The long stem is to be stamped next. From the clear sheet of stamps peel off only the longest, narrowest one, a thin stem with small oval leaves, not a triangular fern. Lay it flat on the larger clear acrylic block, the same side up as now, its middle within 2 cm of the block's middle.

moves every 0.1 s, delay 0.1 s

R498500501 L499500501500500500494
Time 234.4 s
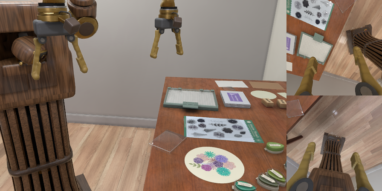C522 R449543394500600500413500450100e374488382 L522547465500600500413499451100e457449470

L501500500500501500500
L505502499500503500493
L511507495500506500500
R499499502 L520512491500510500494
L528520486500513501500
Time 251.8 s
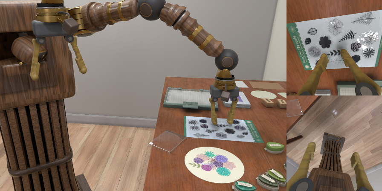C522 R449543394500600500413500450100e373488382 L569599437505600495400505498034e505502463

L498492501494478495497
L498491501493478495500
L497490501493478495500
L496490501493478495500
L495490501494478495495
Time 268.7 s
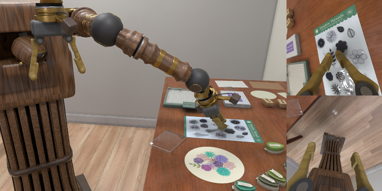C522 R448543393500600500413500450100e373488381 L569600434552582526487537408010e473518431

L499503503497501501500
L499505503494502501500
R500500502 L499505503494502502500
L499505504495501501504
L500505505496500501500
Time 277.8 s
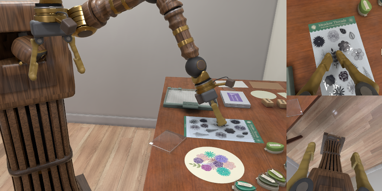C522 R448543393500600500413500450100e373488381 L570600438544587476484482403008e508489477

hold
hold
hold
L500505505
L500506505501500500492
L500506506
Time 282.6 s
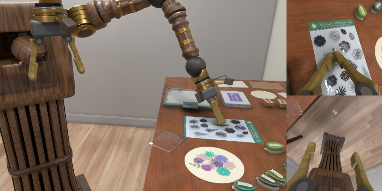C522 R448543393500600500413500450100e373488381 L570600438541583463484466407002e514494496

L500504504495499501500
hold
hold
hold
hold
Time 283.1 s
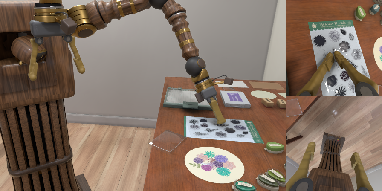C522 R448543393500600500413500450100e373488381 L570600438541582460484463408002e514495499

hold
L499504504503500500500
L499504504508500499500
L499503504509500499500
L500502504508500499500
hold
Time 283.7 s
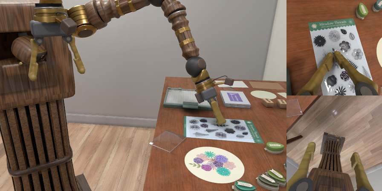C522 R448543393500600500413500450100e373488381 L570600438542584466484470406002e513493492

hold
hold
hold
L500500505
L500499505
L499497504
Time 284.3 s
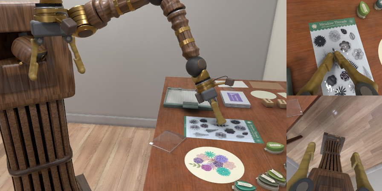C522 R448543393500600500413500450100e373488381 L570600438542585468483473405002e512491488

L499496504
L499495503
hold
L499497503
hold
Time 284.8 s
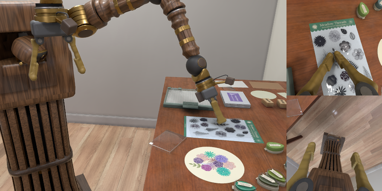C522 R448543393500600500413500450100e373488381 L570600439542585469483473405002e511490488

hold
hold
hold
L499498504
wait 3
L499501504502499499500
L499504504504499499500
L499506504507500498500
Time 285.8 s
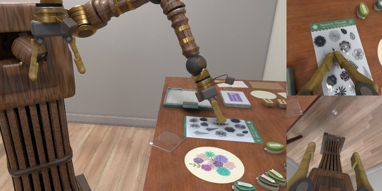C522 R448543393500600500413500450100e373488381 L570600439542585470484474405002e511490488

L499506504509500498500
L499505504510500498500
L499504504511499498500
hold
hold
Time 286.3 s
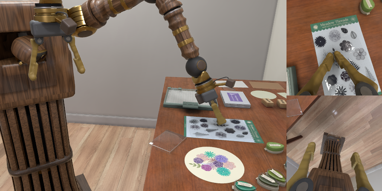C522 R448543393500600500413500450100e373488381 L570600439545587480483487402002e506489474

hold
hold
hold
L499505505502500500510
L499505507502500500504
L499505508503500500500
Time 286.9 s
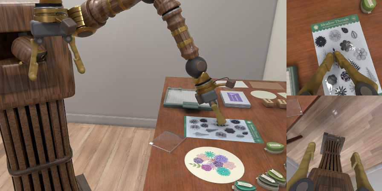C522 R448543393500600500413500450100e373488381 L570600439545588482483489402008e504489469

L499505508503499500500
L500505510504499500503
L500505510504499500500
hold
L500505508
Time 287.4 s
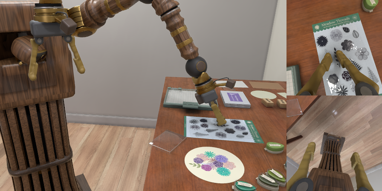C522 R448543393500600500413500450100e373488381 L570600439545588485483492402013e502489466

hold
hold
L500501508502500499500
L499498507503500499506
L496495502505499499500
L491494496506499499500
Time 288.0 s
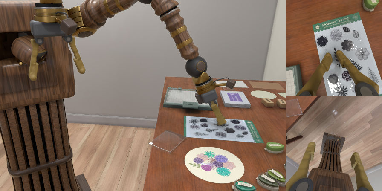C522 R448543393500600500413500450100e373488381 L570600440546588487483494402015e501489464

L488495494
L488497498
L492499503
hold
hold
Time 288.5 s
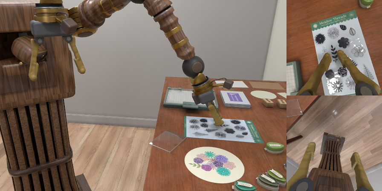C522 R448543393500600500413500450100e373488381 L567599438546588492483500401019e495489456

hold
hold
L500501504500501500500
L499502504500502500500
L499504504
L499505505
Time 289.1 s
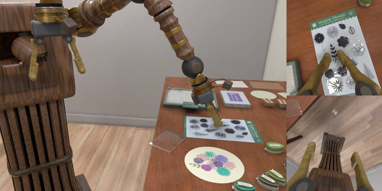C522 R448543393500600500413500450100e373488381 L566600438546588491482500402019e495489456

L499506504
L499507504
L499510504
L499512504
L499513504
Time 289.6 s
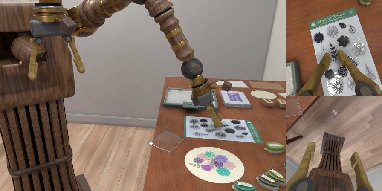C522 R448543393500600500413500450100e373488381 L566601438547588491481500402019e497490457

hold
hold
L499513504500500501494
hold
hold
hold
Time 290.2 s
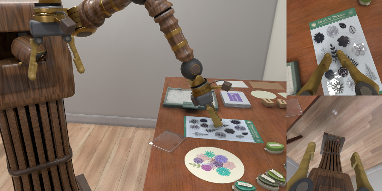C522 R447543393500600500413500450100e373488381 L566601438547588491481500402015e497490458

L499513505500500501495
hold
L499513505501500501495
hold
hold
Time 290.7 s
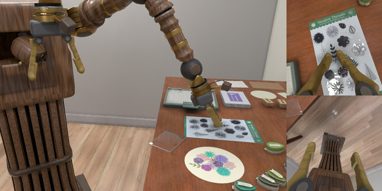C522 R447543393500600500413500450100e373488381 L566601438547587490481500402015e497490458

hold
L499513506503499501500
L499513506504499501500
L499512506506499501500
L499512505507499500500
L499512505507500500500
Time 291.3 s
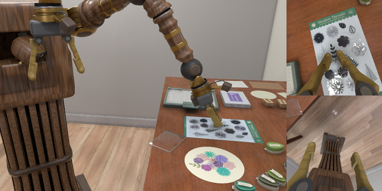C522 R447543393500600500413500450100e373488381 L566601438548588493481502402015e495491455

L499512505507500500500
L499512505507500500500
L499511505508500500500
L499511505508500499500
L499511504507500499500
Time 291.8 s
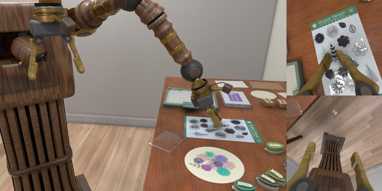C522 R448543393500600500413500450100e373488381 L566600437549587500481511402015e488495446

hold
hold
hold
hold
L500512505504499501500
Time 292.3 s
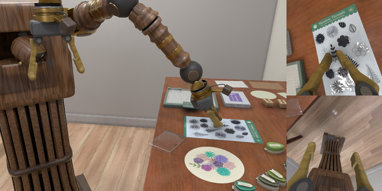C522 R448543393500600500413500450100e373488381 L566600437550586505481517403014e484498441

L499511504507499500492
L499511503509499500500
L499511503509500499500
L499512503508500500496
L500514504507499500507
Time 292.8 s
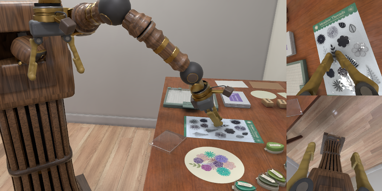C522 R447543393500600500413500450100e373488381 L566599437551585512482525405002e478504435

L498511503505499500500
hold
L499511505
hold
hold
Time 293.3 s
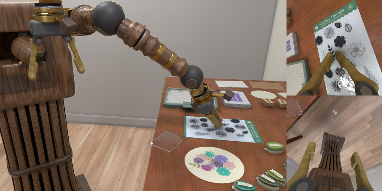C522 R448543393500600500413500450100e373488381 L566600436552583519482532407007e474510432

R500500501 L500500502500500500500
hold
hold
hold
hold
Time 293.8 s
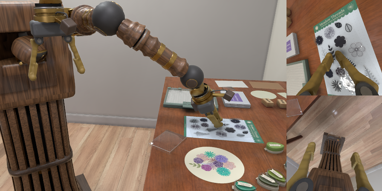C522 R448543393500600500413500450100e372488381 L567600436552583519482532407007e474510432

L499504502500498501500
L499505502502496501500
L499506502
L499505503501498501504
L499505503498499501500
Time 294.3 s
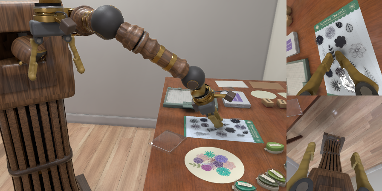C522 R448543393500600500413500450100e372488381 L567600436551583522485534407007e473513432

L499505504497499501500
L499506504496499501500
hold
hold
L499505504498500501500
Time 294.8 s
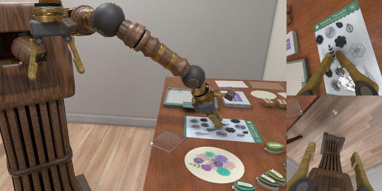C522 R448543393500600500413500450100e372488381 L567600436551584520485531406010e474511432

hold
hold
hold
hold
L499505504501500500500
L499505503502500500500
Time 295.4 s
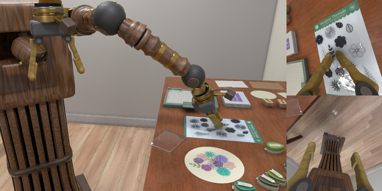C522 R448543393500600500413500450100e372488381 L567600436551584519485530406010e475510433

hold
L499505503501500500503
L499505504498500501500
L499506504496500501500
L499506504495499501500
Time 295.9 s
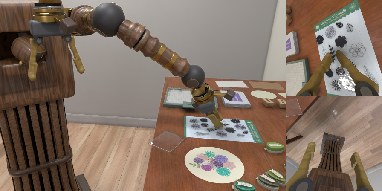C522 R448543393500600500413500450100e372488381 L567600437551584520485531406012e474511432

L499506504496499501500
L499506504497499501500
L499506504497500501500
L499506504498500501500
hold
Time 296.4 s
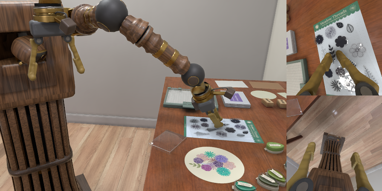C522 R448543393500600500413500450100e372488381 L567600437551585516485527405013e476508434

hold
L500506505497500501505
L500506505495500502500
L500506506494500502500
L499507504494500502500
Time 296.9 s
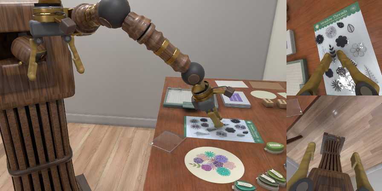C522 R447543393500600500413500450100e372488381 L567600437550586513484523404017e478505435

L499507504495499501500
L499506504495499501500
hold
hold
hold
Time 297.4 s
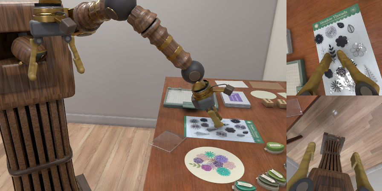C522 R448543393500600500413500450100e372488381 L567600437549587507485517403017e482500439

hold
L499506504498500501500
L499506504496500501500
L499506504495500501500
L499506504496499501503
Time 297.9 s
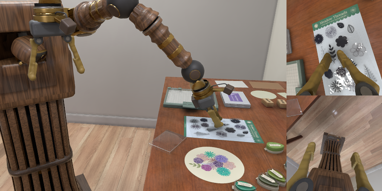C522 R448543393500600500413500450100e372488381 L567600438549587505484514402018e484499441

L499507505496499501500
L499507505495500502500
L499507505494500502500
L499507505493500502500
L499507505493499502500
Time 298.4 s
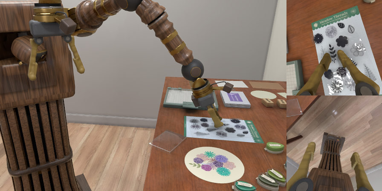C522 R448543393500600500413500450100e372488381 L567600438548588499484507402020e489494447

L499507505494499502500
hold
hold
hold
hold
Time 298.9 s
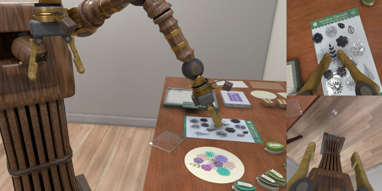C522 R448543393500600500413500450100e372488381 L567601438547588493484500401020e495491455

L499506504500500500496
L499507504
hold
hold
hold
hold
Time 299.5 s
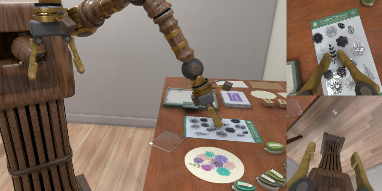C522 R447543393500600500413500450100e372488381 L567601438547588493484500401018e495491455

hold
hold
L499507505497499502500
L499507506493499502500
L499507506490500503500
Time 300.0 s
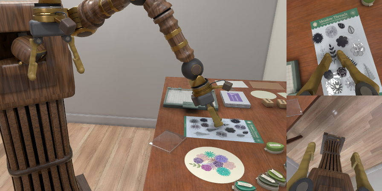C522 R447543393500600500413500450100e372488381 L567601438547588492484499401016e496490456

L499506505489500503500
L499506504492500502500
hold
hold
hold
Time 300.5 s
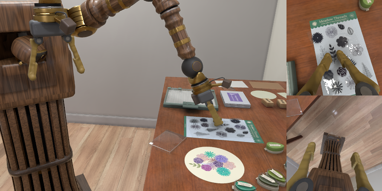C522 R447543393500600500413500450100e372488381 L567600438545587482484488402016e504488470

hold
L499507504496500502500
L499506504494500502500
L499506505493500502500
L499507505494499502496
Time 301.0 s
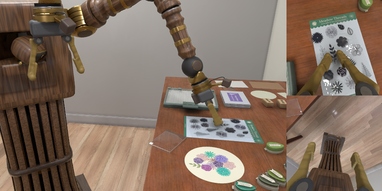C522 R447543393500600500413500450100e372488381 L567600439545587479484485402016e506488474

L499507506
L499507505497500501497
hold
L499507504499500501493
L499507505
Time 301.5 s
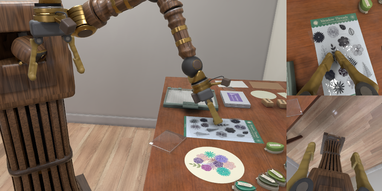C522 R448543393500600500413500450100e372488381 L567601440544586475484480403004e509489482

L499507505501500501500
hold
hold
hold
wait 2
L499504505503499500500
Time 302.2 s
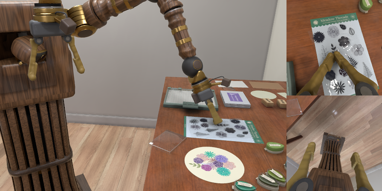C522 R448543393500600500413500450100e372488381 L567601440544586475484480403000e509489482

L499502504505499500510
L500499505508499499500
L501495503510500499524
L504492503512500498500
L506490500513500497509e456523418
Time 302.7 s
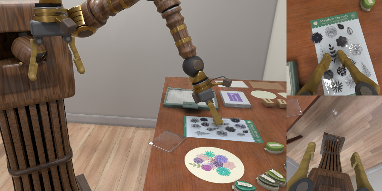C522 R448543393500600500413500450100e372488381 L567600440544588483484489402025e505487473

L506490497e462528430
L505491495505500498500e473527450
Le484523469
hold
hold
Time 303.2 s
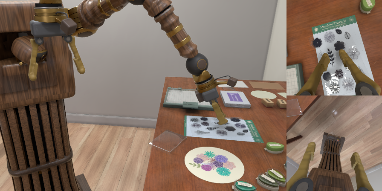C522 R448543393500600500413500450100e372488381 L570597438546588492484499401028e494490454

hold
hold
L503500507501494499496
L505500508501489499500
L506502508501490499500
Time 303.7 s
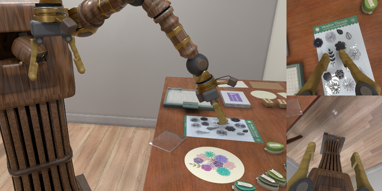C522 R448543393500600500413500450100e372488381 L571597438546588494487500401024e493491453

L505504508
L503505508
L502504507
L500502505
hold
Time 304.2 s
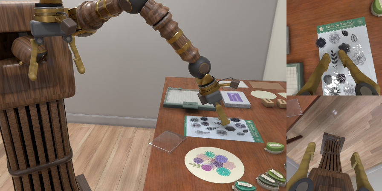C522 R448543393500600500413500450100e372488381 L572599440547588498494501400024e491496448

hold
L499499504
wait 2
L498501503
L498504503
L498507503
L499508503
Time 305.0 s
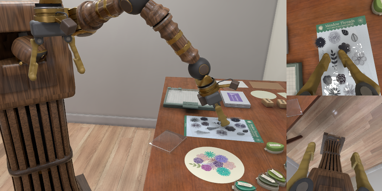C522 R448543393500600500413500450100e372488381 L572600440547588498494501400024e491496448

L499509504
L499512504
L499513504
hold
hold
hold
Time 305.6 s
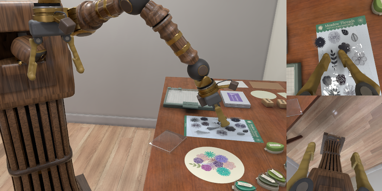C522 R447543393500600500413500450100e372488381 L572601440548588497494500400024e492497449

L499513504500500501495
hold
hold
hold
L499513504500499502492
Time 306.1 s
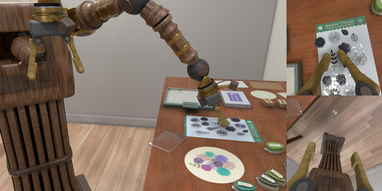C522 R447543393500600500413500450100e372488381 L572601440548587497494500400022e492497449

hold
hold
hold
hold
L499513504500500501506
